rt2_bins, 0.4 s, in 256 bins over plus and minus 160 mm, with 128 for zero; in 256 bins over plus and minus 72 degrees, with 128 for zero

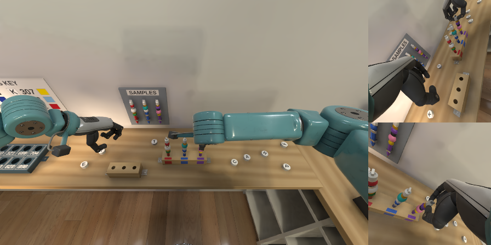R 454 -69 121, 1 0 -100, 96 -29 1, 3, tips 16 34 106, 19 58 107, 7 45 63. L 429 249 153, 0 0 -100, -82 58 0, 15, tips 17 -26 107, 17 -68 108, 6 -44 74. Base. Head 0 45. Camera 135 0 547, 71 0 -71, 0 -100 0

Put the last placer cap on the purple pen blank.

0 128 128 128 128 128 128 243 128 124 130 127 134 131 128 128 128 128 128 128 128 128 128 216 128 128 128 128 128 128 128 128 128 128 128 128 128 128
